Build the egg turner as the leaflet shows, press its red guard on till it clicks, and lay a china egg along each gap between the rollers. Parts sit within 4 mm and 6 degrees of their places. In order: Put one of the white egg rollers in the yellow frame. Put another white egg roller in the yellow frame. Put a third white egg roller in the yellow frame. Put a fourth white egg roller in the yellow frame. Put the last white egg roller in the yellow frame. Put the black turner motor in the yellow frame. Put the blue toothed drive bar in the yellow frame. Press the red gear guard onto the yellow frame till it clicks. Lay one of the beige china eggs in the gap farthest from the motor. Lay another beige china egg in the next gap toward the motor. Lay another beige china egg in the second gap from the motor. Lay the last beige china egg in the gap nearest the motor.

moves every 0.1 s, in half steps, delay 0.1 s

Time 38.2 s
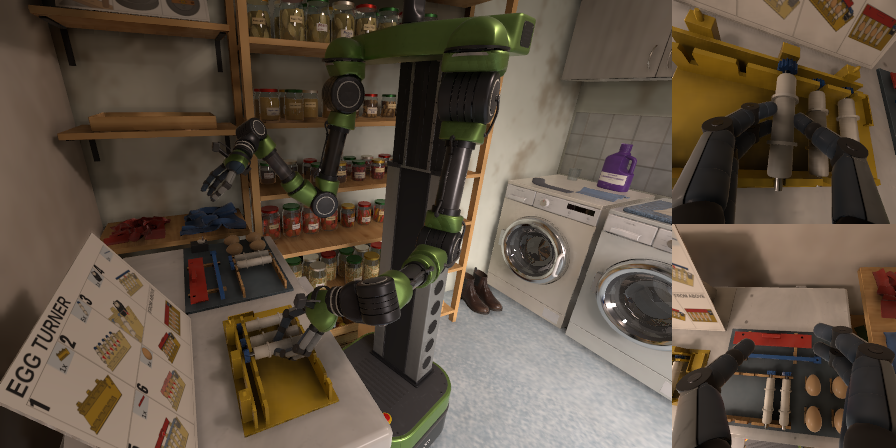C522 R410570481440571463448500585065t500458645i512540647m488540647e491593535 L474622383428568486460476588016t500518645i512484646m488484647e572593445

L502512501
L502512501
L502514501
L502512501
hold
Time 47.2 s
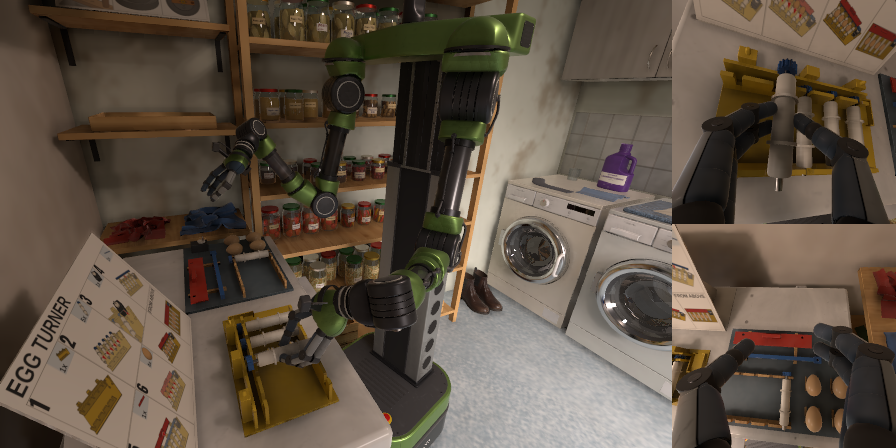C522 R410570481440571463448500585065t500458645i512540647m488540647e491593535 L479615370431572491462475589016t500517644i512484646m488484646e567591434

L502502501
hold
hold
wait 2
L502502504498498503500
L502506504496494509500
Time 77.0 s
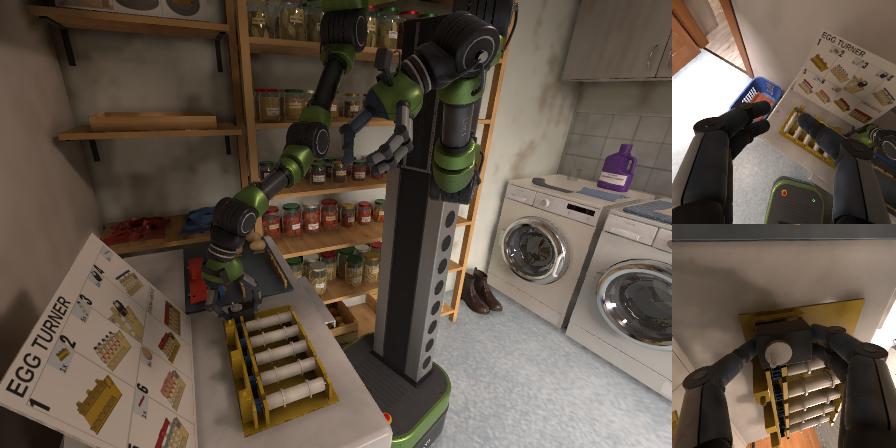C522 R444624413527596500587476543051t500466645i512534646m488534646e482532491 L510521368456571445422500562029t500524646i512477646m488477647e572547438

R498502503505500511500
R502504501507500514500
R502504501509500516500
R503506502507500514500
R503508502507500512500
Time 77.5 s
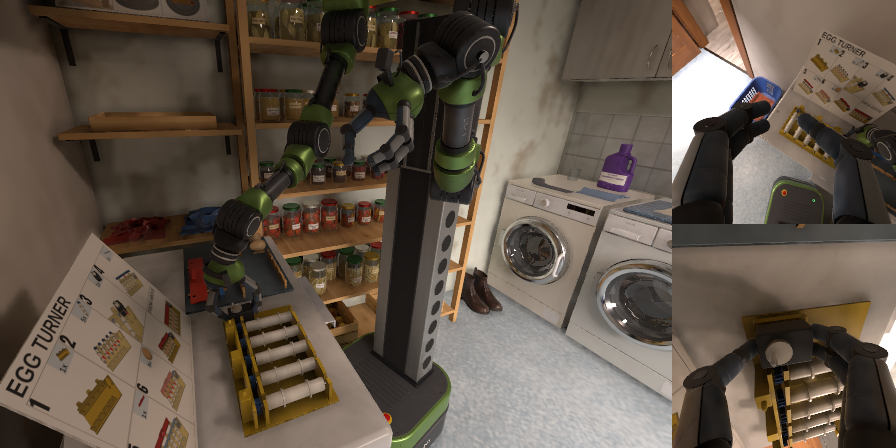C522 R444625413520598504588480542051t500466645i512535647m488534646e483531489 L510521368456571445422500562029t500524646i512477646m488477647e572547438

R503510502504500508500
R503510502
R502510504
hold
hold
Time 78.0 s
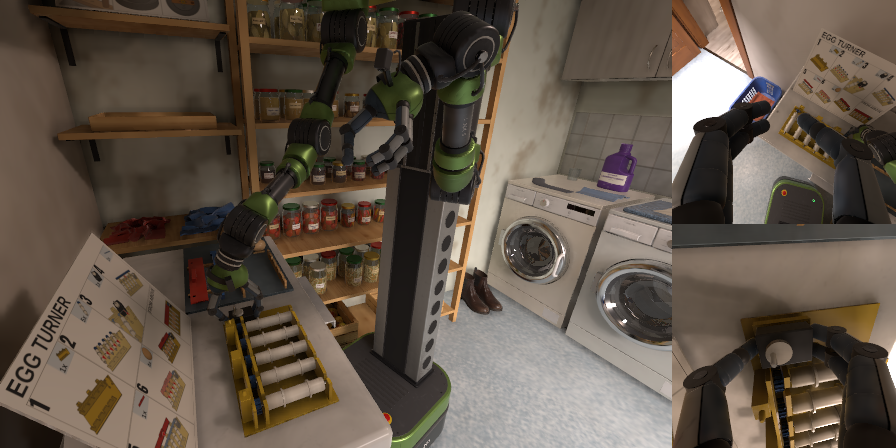C522 R444627413515599507590483541051t500466645i512535647m488534646e483529486 L510521368456571445422500562029t500524646i512477646m488477647e572547438

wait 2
R501498503t500513497i500488498m500488498
Rt500505499i500495499m500496499
Rt500499500i500501500m500501500
R501494503t500498500i500502500m500502500
R501478503t500497500i500503500m500503500
R501458503t500496500i500504500m500504500
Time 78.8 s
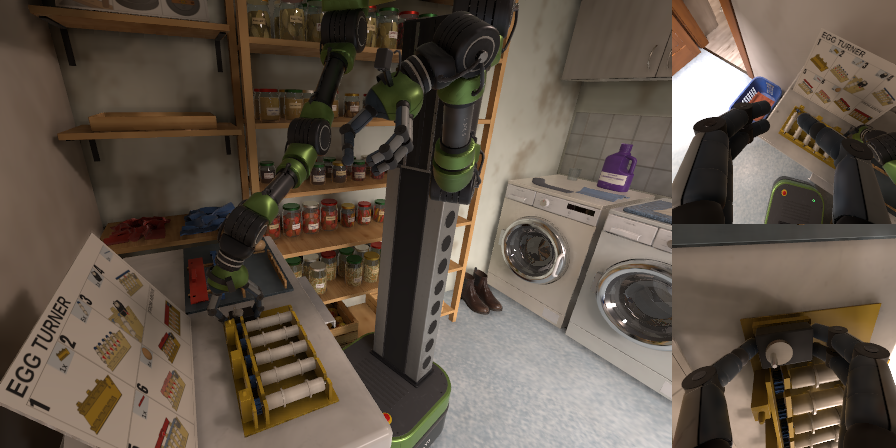C522 R444627413515599507590483541055t500464645i512536647m488536647e483529486 L510521368456571445422500562029t500524646i512477646m488477647e572547438

R498430506t500495500i500504500m500504500
R496410514t500504500i500495500m500495500
R485402533499500502500t500512500i500488500m500488500
R475402553
R461412573499500504500t500512500i500488500m500488500
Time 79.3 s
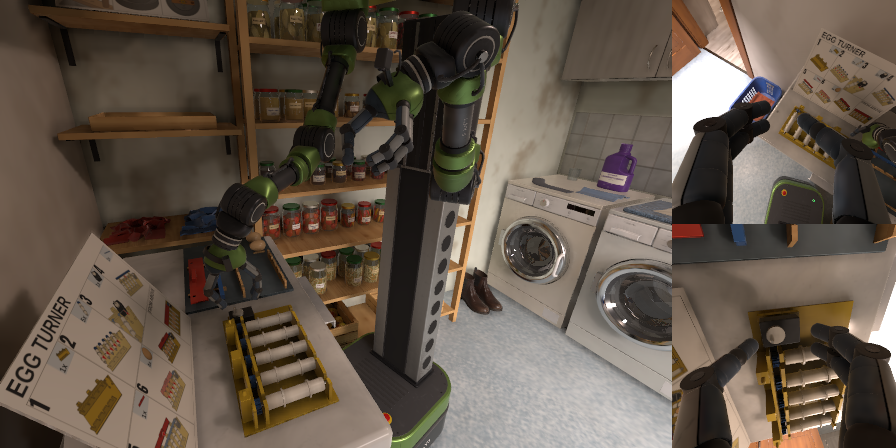C522 R443613415514599507590484542053t500465645i512535647m488535647e487535495 L510521368456571445422500562029t500524646i512477646m488477647e572547438

R454420584499500504500t500504500i500496500m500496500
R449426591499502504500t500504499i500496499m500496499
R448428593499502504500t500502500i500497500m500497500
R448428593499500504500t500504500i500495500m500495500
R448428593499500504500t500503501
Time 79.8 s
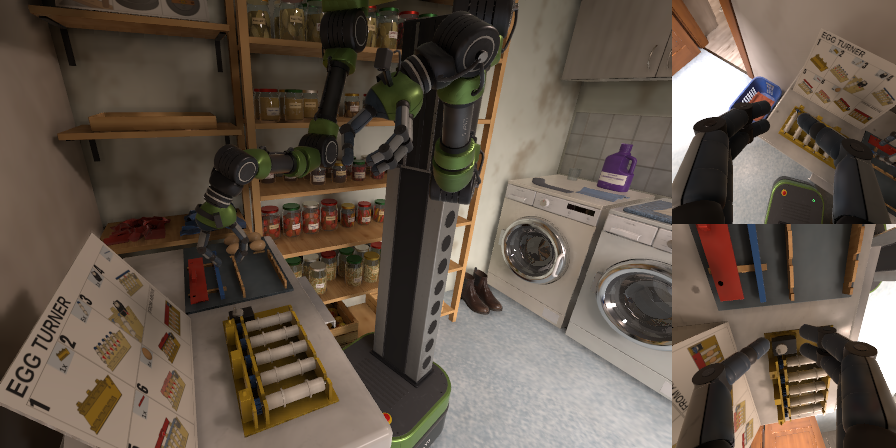C522 R433595432511599505590488541032t500476645i512524646m488524646e489543510 L510521368456571445422500562029t500524646i512477646m488477647e572547438

R448428593499500504500t500501500i500498500m500499500
R448428593499502504500t500508498i500494498m500494498
R449428591498502503500t500503499i500498499m500498499
R449430591498500503500t500507498i500494499m500494499
R451432585499500504500t500499501i500500501m500501501
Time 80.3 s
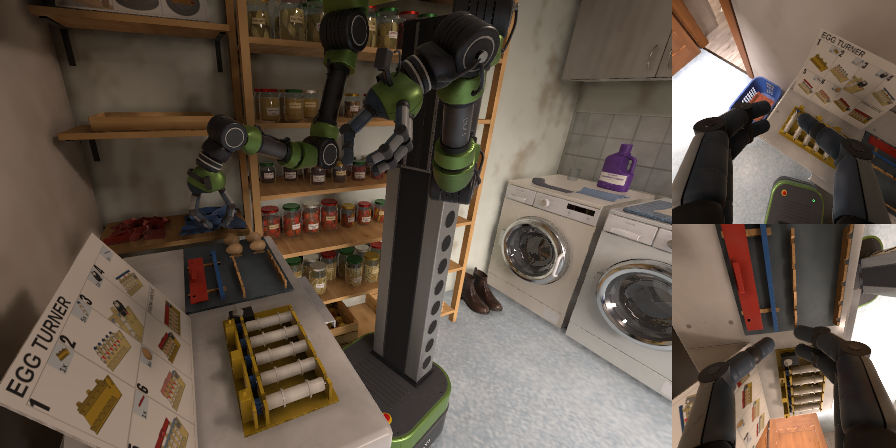C522 R422579452508600503591491541019t500482644i512518645m488518645e489545519 L510521368456571445422500562029t500524646i512477646m488477647e572547438

R455438578499500504500t500497501i500502501
R465450563i500503501
R474462550501500503500t500497501
R485476531
hold
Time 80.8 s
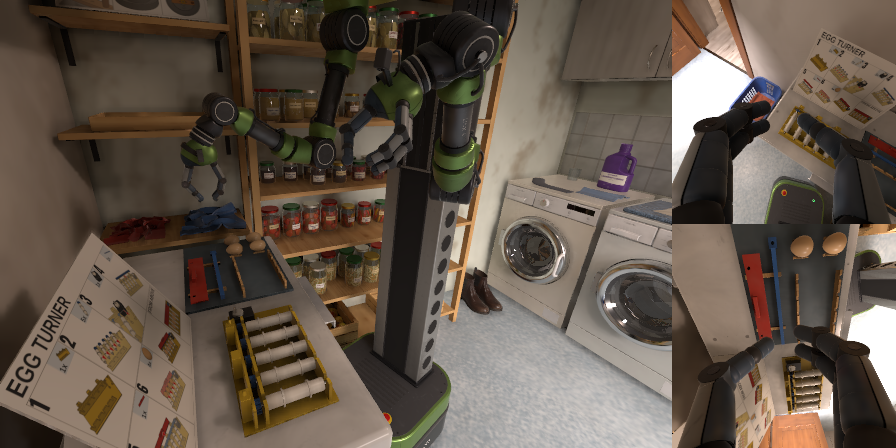C522 R412567467505600502591494541022t500480645i512519646m488519646e487546523 L510521368456571445422500562029t500524646i512477646m488477647e572547438

hold
hold
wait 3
R504500501
hold
hold
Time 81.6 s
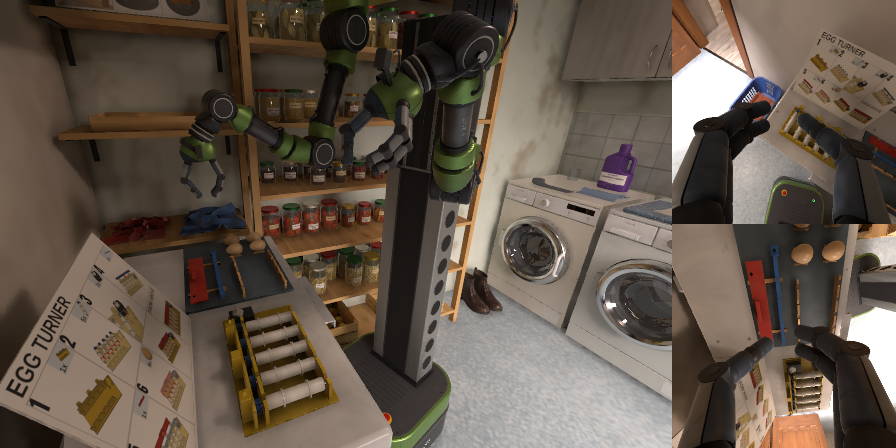C522 R411566469505600503591495541023t500479645i512519647m488519646e486545523 L510521368456571445422500562029t500524646i512477646m488477647e572547438

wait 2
R501504503 L501504503
R501514503e498516499 L501514503e500516500
R501528503e498530499 L501528503e500532500
R502542501e498544499 L502542501e498544499
R502552501e500548500 L502552501e502550504
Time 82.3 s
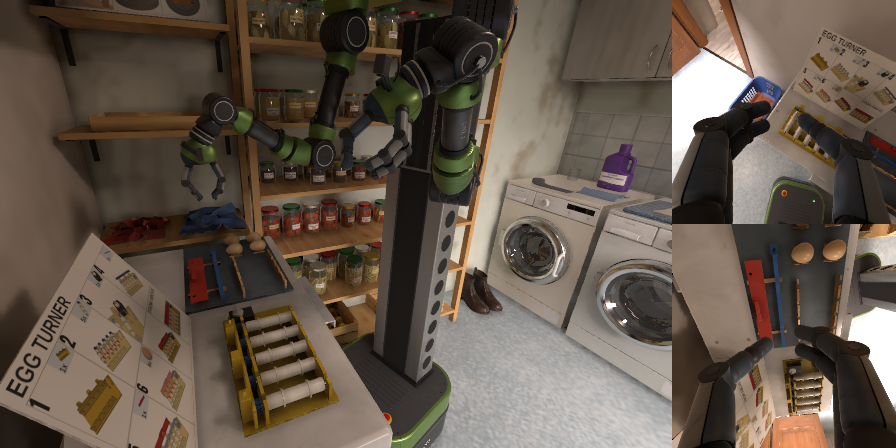C522 R412568469505600503591495541023t500479645i512519647m488519646e486548523 L509524368456571445422500562029t500524646i512477646m488477647e572550439

R502558501e502550501 L502558501e503552507
R502558501e502552501 L503558502e503552507
R502552501e500552500 L503552502e501552503
R501550503e500552500 L503550502e500552500
R501550503e500552500 L501550503e500552500
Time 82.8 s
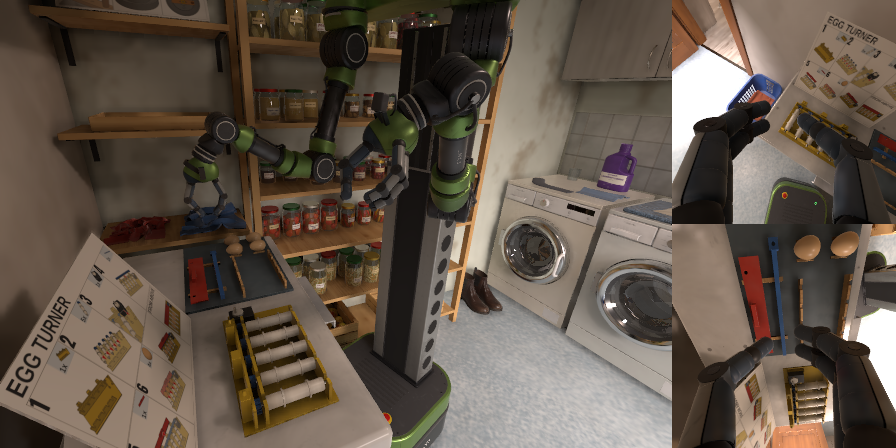C522 R412581469505600503591494541023t500479645i512519647m488519646e487559524 L510536368456571445422500562029t500524646i512477646m488477647e573561440

R501548503e498550499 L501548503e498550499
R502548501e498550499 L501548503e500550500
R502546501e498550499 L502546501e499550497
R502548501e498550499 L502548501e498550499
R502548501e498550499 L502548501e498550499
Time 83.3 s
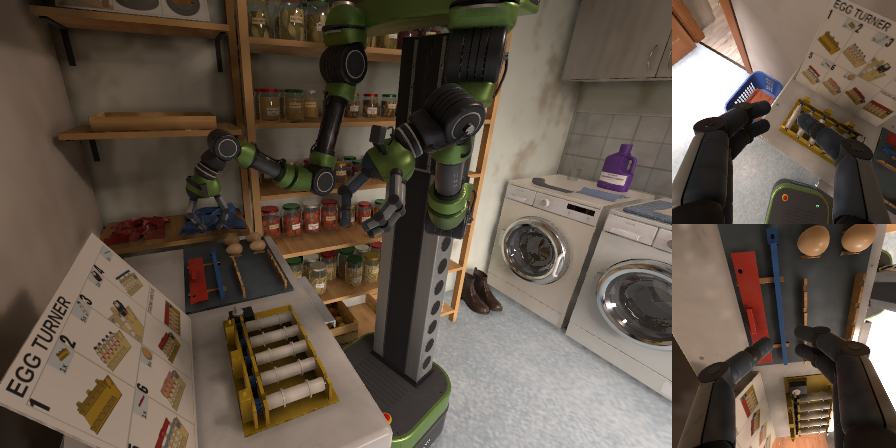C522 R411592469505600503591495541023t500479645i512519647m488519646e487570524 L510547368456571445422500562029t500524646i512477646m488477647e573572440

R502550501e498550499 L502548501e500550500
R502548501e498550499 L502548501e498550499
R502548501e498550499 L502548501e498550499
R501546503e498550499 L501546503e498550499
R501548503e498550499 L501548503e500550500
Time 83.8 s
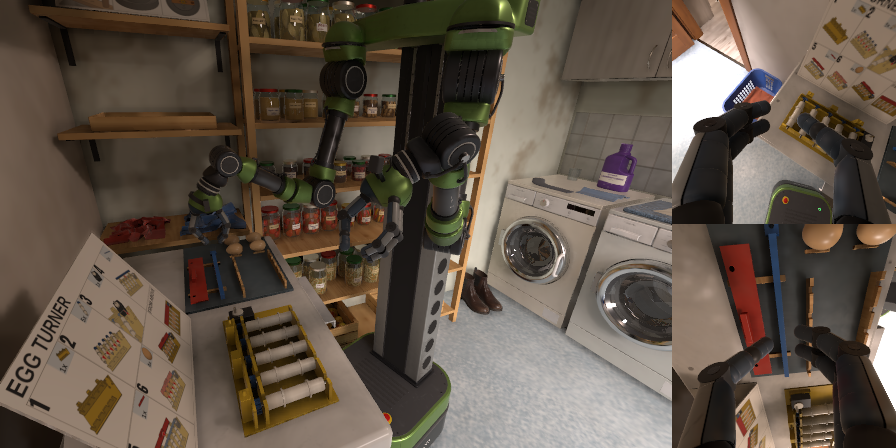C522 R412603469505600503591495541023t500479645i512519647m488519646e487581524 L510558368456571445422500562029t500524646i512477646m488477647e573583440

R501548503e498550499 L501546503e498550499
R502542501e497550498 L502542501e497550493
R502532501e495544497 L502530501e495544489
Re495528497 L502518501e497528491
hold
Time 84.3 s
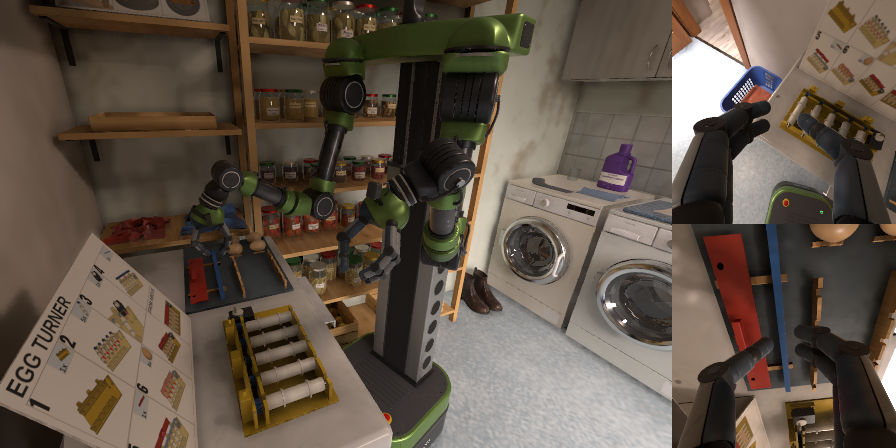C522 R412612469505600503591495541023t500479645i512519647m488519646e486592523 L509568368456571445422500562029t500524646i512477646m488477647e572593439

hold
hold
R501518503498502499500
R499536502
R499550502
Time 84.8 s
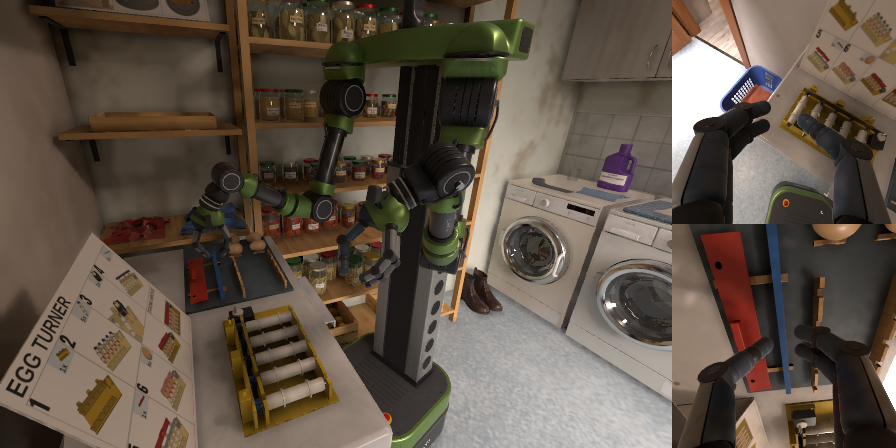C522 R411614469505600502591495541023t500479645i512519647m488519646e486593523 L510569368456571445422500562029t500524646i512477646m488477647e572595438

R501554503
R502548501499500502500
R502540501
R502524501
hold
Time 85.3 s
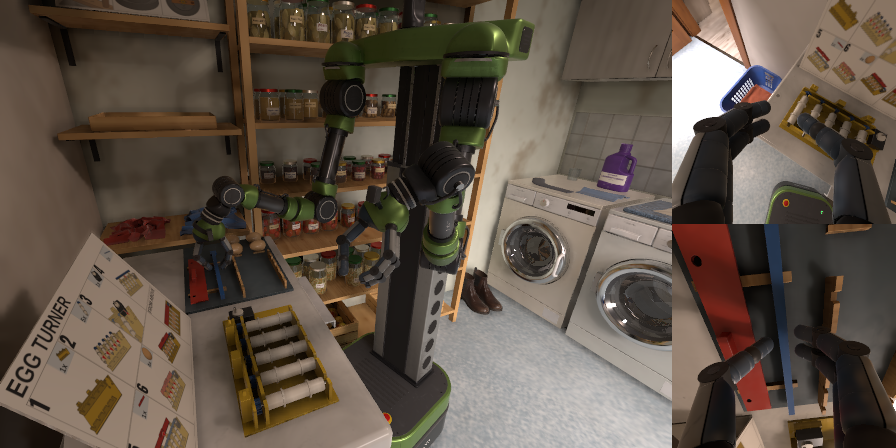C522 R411624469505600502592495540023t500479645i512519647m488519646e489594526 L509569368456571445422500562029t500524646i512477646m488477647e572595438

hold
Rt500504500i500496500m500497500
Rt500505500i500495500m500496500
hold
Rt500505500i500495500m500496500
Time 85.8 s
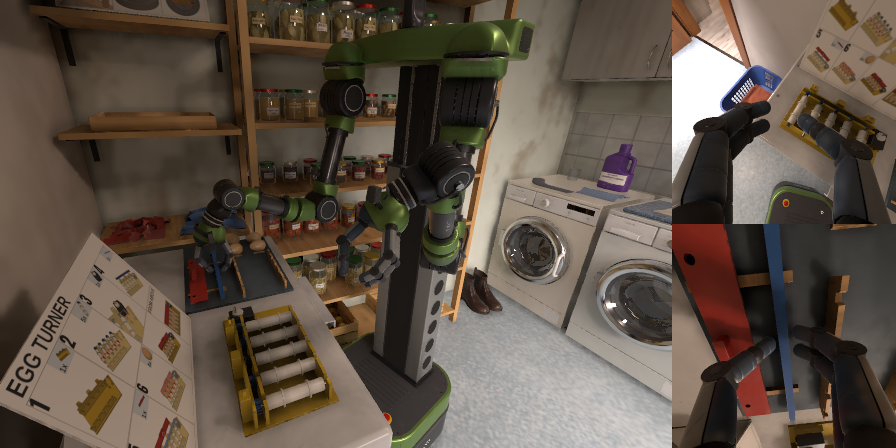C522 R411626469505600502592495540016t500483645i512516647m488517646e490594526 L509569368456571445422500562029t500524646i512477646m488477647e572595438

Rt500505500i500495500m500496500
Rt500505500i500495500m500496500
Rt500502500i500495500m500496500
Rt500499500i500500499m500498500
Rt500506498i500495498m500497499
Rt500512495i500492496m500493497
R502498501t500517492i500488495m500490495
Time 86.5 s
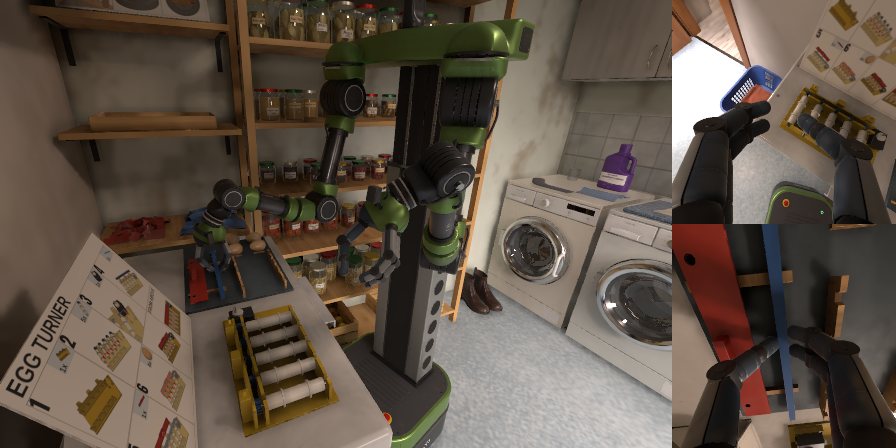C522 R411626469505600502592495540009t500486646i512512647m488512647e490594526 L509569368456571445422500562029t500524646i512477646m488477647e572595438

R502484501t500515493
R502464501i500488495m500489495
R504438498m500489496
R507422490
R519422467
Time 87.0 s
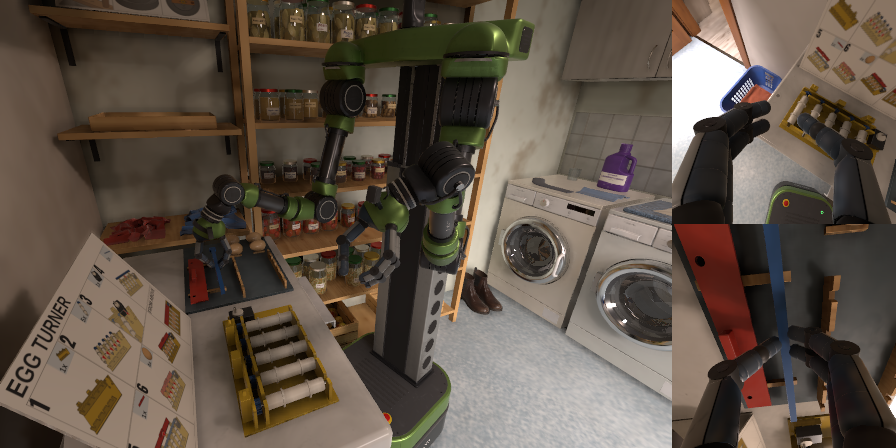C522 R411621469505600502592495540006t500489645i512512646m488512646e489594525 L509569368456571445422500562029t500524646i512477646m488477647e572595438

R531432442
R545456414
R553476398
R557490389
R558494387
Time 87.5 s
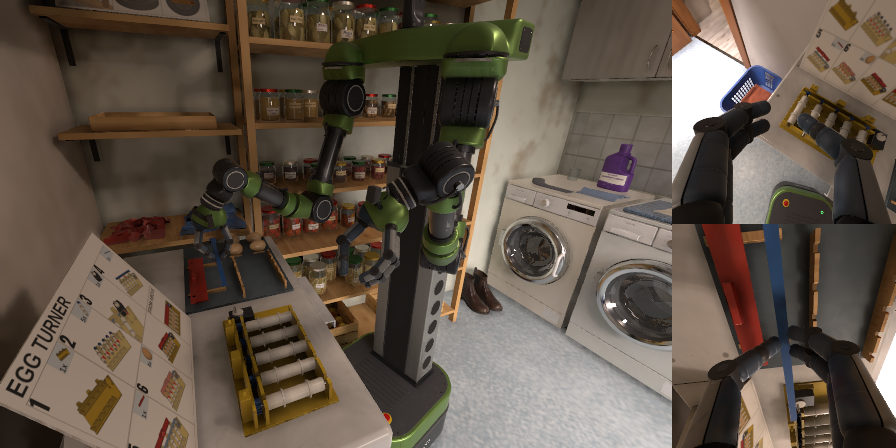C522 R418608455505600502592495540006t500489645i512512646m488512646e485591516 L509569368456571445422500562029t500524646i512477646m488477647e572595438

R558496387
R560496388498498499500
R560496388
R558496387
R558496387
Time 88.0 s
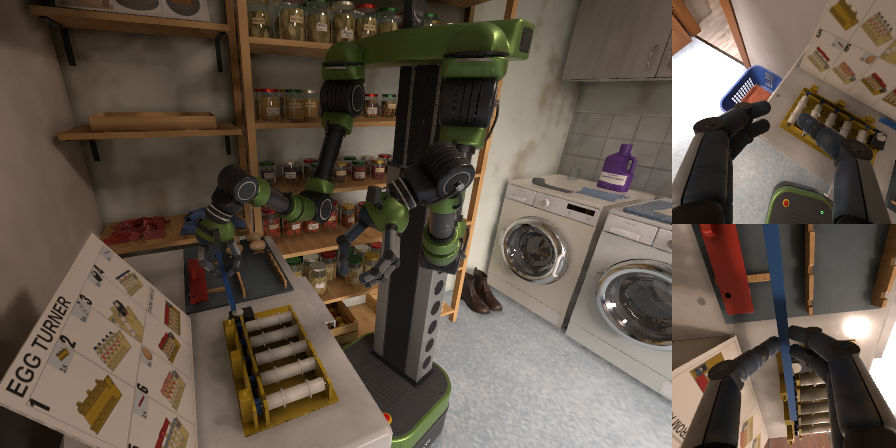C522 R431608430505600502591495541006t500489645i512512646m488512646e485587503 L509569368456571445422500562029t500524646i512477646m488477647e572595438

R558496387
R560494388
R558494390
R558494390
R556496391
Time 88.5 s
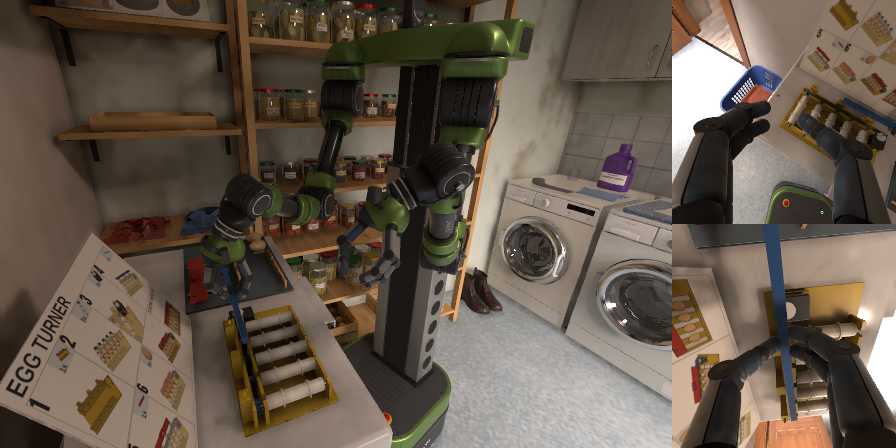C522 R443607404505600502591494541006t500489645i512512646m488512646e487578487 L510569368456571445422500562029t500524646i512477646m488477647e572595438

R553504398
R545512414
R530524443
R517530471
R507524490
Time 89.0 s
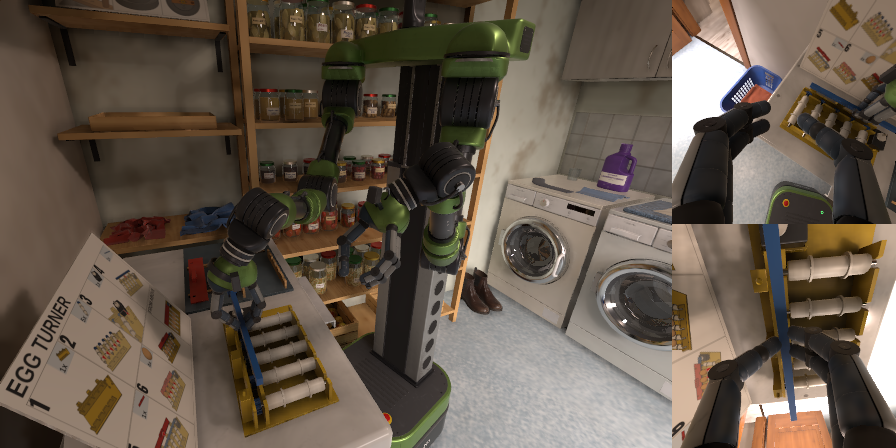C522 R454609383505600502591494541006t500489645i512512646m488512646e490565472 L510569368456571445422500562029t500524646i512477646m488477647e572595438

R503514499
R501502503
hold
hold
hold
hold
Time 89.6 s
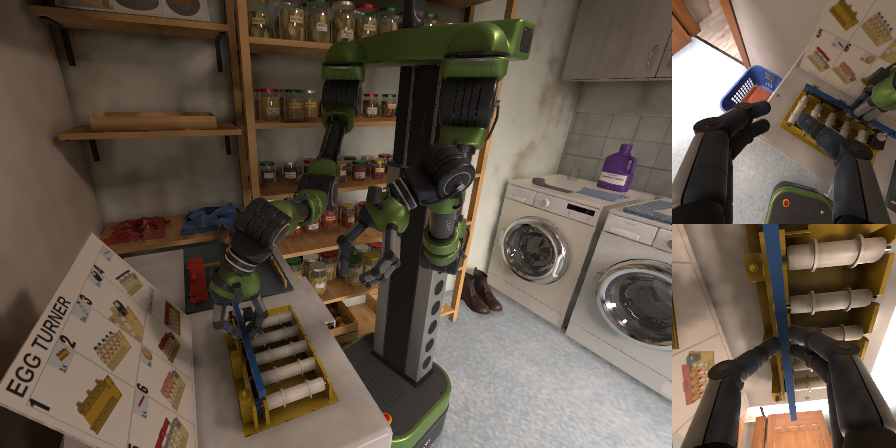C522 R455613382505600502591495541006t500489645i512512646m488512646e490565471 L510569368456571445422500562029t500524646i512477646m488477647e572595439

Rt500513494i500487495m500488495
hold
R499498504
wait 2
R498500503
R496504502500502500500
R495508504
R496510502500504500500
R498512503
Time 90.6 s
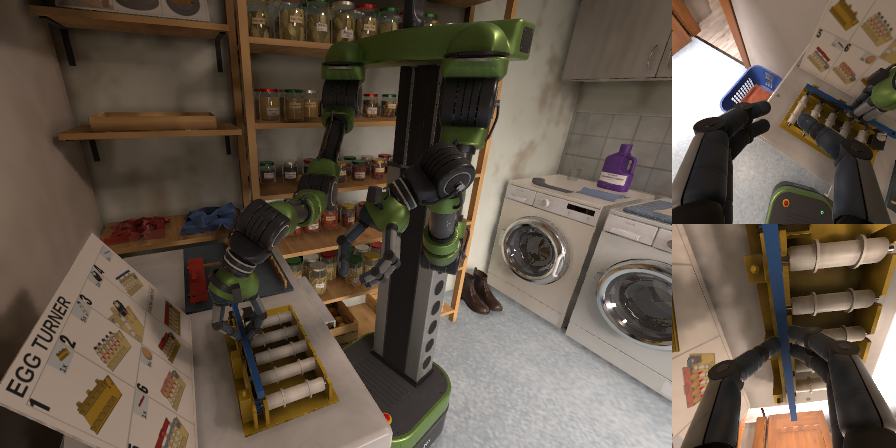C522 R454614382505600502591495540006t500489645i512511646m488512646e490565471 L510569368456571445422500562029t500524646i512477646m488477647e572595438

R499512502
R501512503
R501512503
R501512503
R501512503
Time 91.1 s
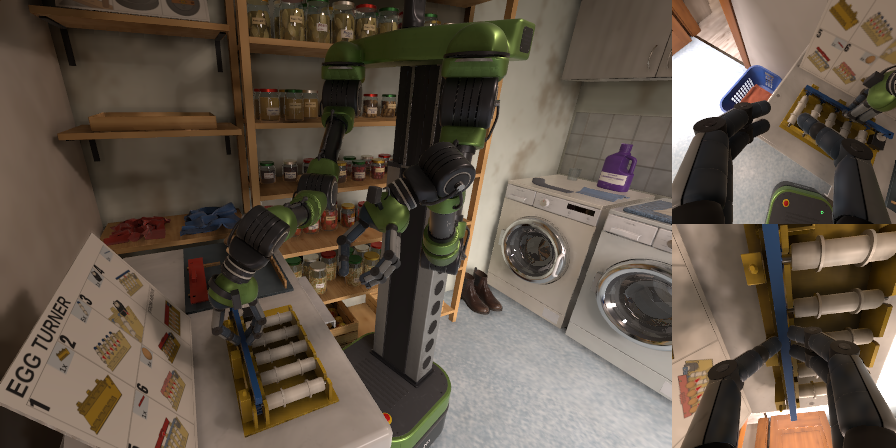C522 R454617382505600502592495539006t500489645i512511646m488512646e490565471 L510569368456571445422500562029t500524646i512477646m488477647e572595438

R501512503
R499510504
hold
hold
L501498503
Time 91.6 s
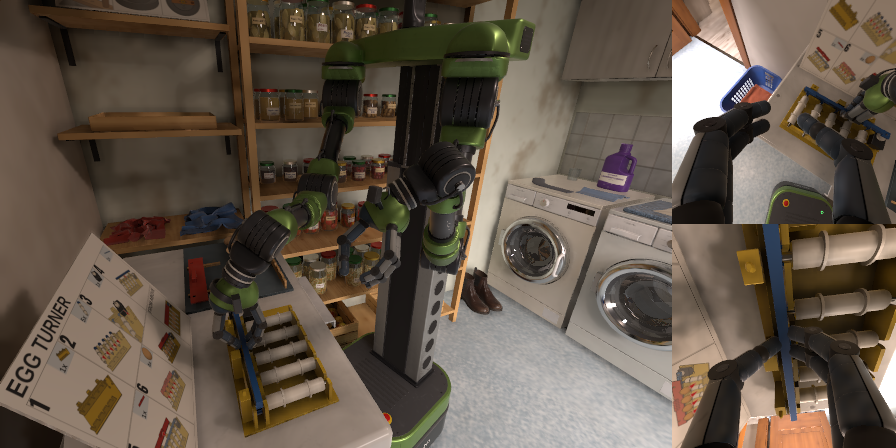C522 R454619382505600502592495539006t500489645i512511646m488512646e490565471 L510569368456571445422500562029t500524646i512477646m488477647e572595438

hold
R501498503
hold
hold
hold
hold
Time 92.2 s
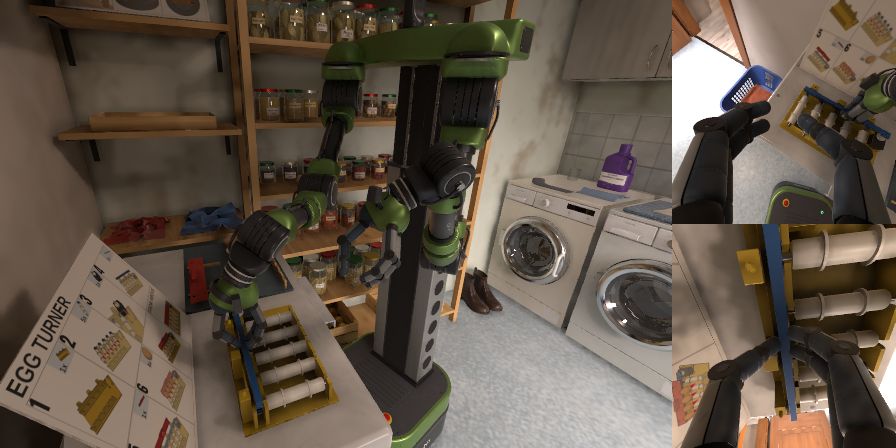C522 R454619382505600502592495539006t500489645i512511646m488512646e490565471 L510569368456571445422500562029t500524646i512477646m488477647e572595438

hold
R499500504t500506498i500494498m500494498
R499502504t500501500i500499500m500499500
Rt500499500i500501500m500502500
R499498504t500497500i500503500m500503500
R499480504t500496500i500503500m500503500
R497454505t500500499i500499500m500499500
R490424515496498502500t500494500i500506500m500505500
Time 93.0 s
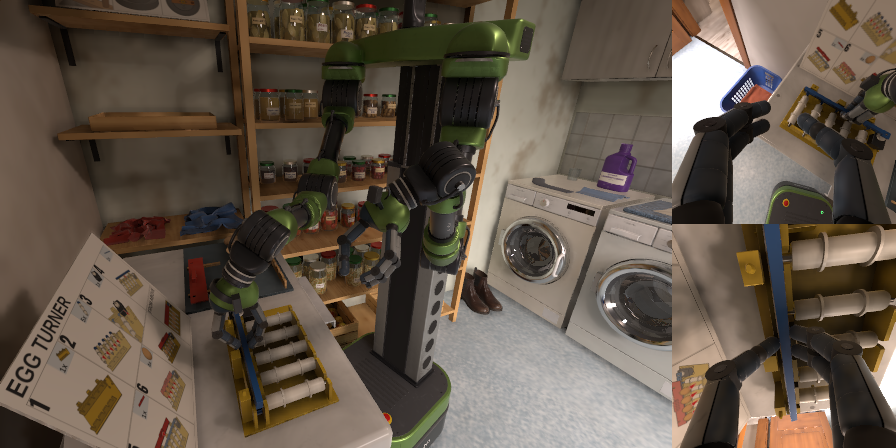C522 R454618382505600502592495539012t500486645i512515647m488515647e490565471 L510569368456571445422500562029t500524646i512477646m488477647e572595438

R481406533491498503500t500494501
R462410561481498507500
R444422585473498508500t500496501 L499498504
R430440602473498508500t500498500
R425450609477496509500
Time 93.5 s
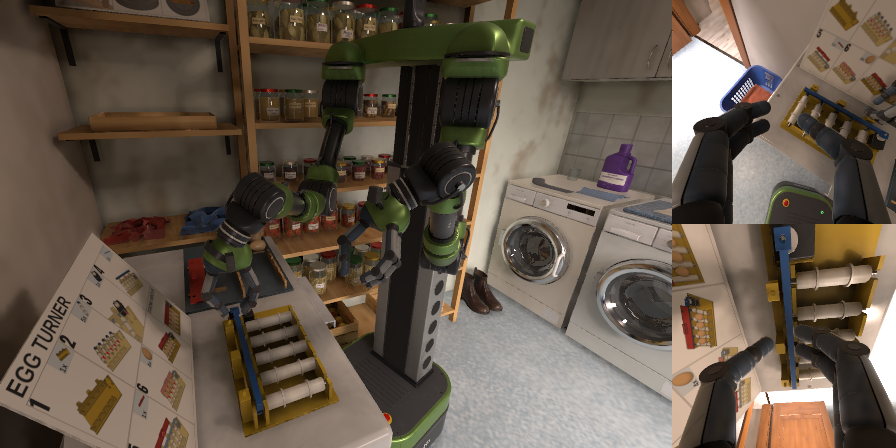C522 R448601390501600492591502540023t500480646i512520647m488520647e488573480 L510569368456571445422500562029t500524646i512477646m488477647e572595438

R423460612486498510500
R422468611491498511500
R422478611496500509500
R420488613500500507500
R420500613506500506500
